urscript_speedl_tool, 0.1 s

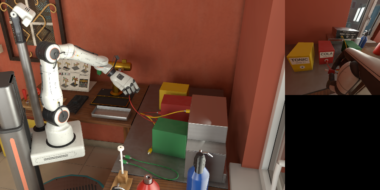R -74 887 1686, 35 88 31, 72 -5 -69, 4, tips 25 47 154, 26 81 155, 9 64 89, -14 61 79, -31 59 72. Base. Camera 1072, -1 48 88, 100 2 0

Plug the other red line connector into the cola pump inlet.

speedl(in_tool([-0.055, 0.043, -0.220, -0.16, -0.01, 0.66]), a=5)
rq_move(255)
set_thumb([0.000, 0.000, 0.000])
set_index([0.000, 0.000, 0.000])
set_middle([0.000, 0.000, 0.000])
set_ring([0.000, 0.000, 0.000])
set_little([0.000, 0.000, 0.000])
set_base([0.000, 0.000, 0.00])
